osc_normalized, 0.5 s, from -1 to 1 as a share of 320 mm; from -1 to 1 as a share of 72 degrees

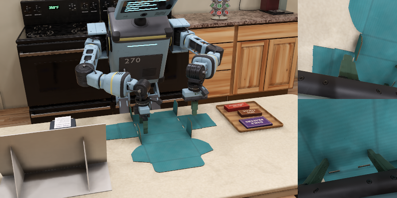R 550 -76 755, 0 0 -100, 100 1 0, 100. L 639 160 844, 1 0 -100, 1 -100 0, 0. Base. Camera 2013 -328 1559, -90 17 -40, 20 98 -3

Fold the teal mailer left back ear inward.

[0.000, 0.000, 0.000, 0.000, 0.000, 0.000, -0.82, 0.018, -0.027, -0.002, 0.003, 0.007, -0.311, 0.19, 0.000, 0.000, 0.000]
